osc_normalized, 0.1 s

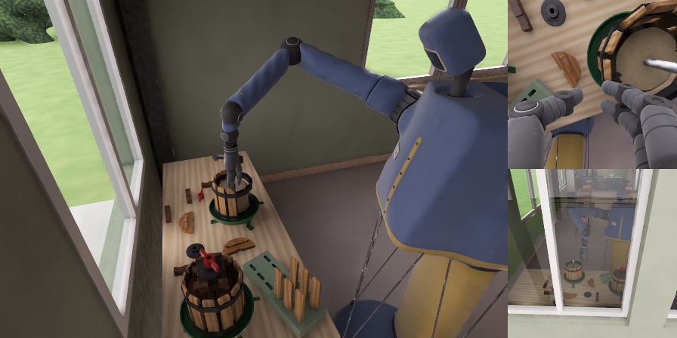R 781 -172 325, 1 -3 -100, 0 -100 3, 24, tips 0 -24 176, 15 23 178, -15 22 178. Base. Camera 471 881 1095, 17 -83 -54, -98 -18 -4

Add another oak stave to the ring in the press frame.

[-0.108, 0.105, -0.024, 0.004, 0.004, -0.067, 0.68, 0.000, 0.000, 0.000, 0.000, 0.000, 0.000, 0.000, 0.000, 0.000, 0.000, 0.000, 0.000]
